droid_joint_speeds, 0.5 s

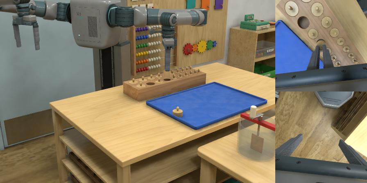R joints 104 32 -85 114 -74 97 -96, 511 -109 1017, 0 0 -100, 0 100 0, 128. L joints 93 127 -87 140 -87 95 -45, 172 560 898, 0 0 -100, -85 -53 0, 11. Torso joints 622. Base. Camera 1788 1304 1432, -81 -47 -35, -49 87 -1

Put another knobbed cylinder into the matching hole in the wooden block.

[-0.01, 0.00, 0.00, 0.01, -0.01, -0.01, 0.00, 0.00, 0.02, 0.02, -0.24, 0.01, -0.18, -0.14, -0.01, 1.00, 0.006, 0.000, 0.000, 0.000]
